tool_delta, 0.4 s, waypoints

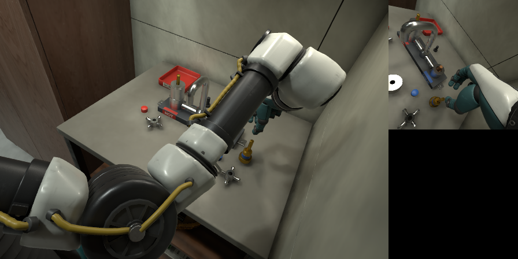R 190 370 410, 0 100 1, 8 -1 100, 24, tips 16 28 123, 23 67 125, 6 67 124, -10 40 66, -21 39 59. Base. Camera 500, 8 70 71, 99 -11 0

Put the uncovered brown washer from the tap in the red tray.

R537567519500500485493t500505500i500494500m500495500r500500500l500500500 B500500500
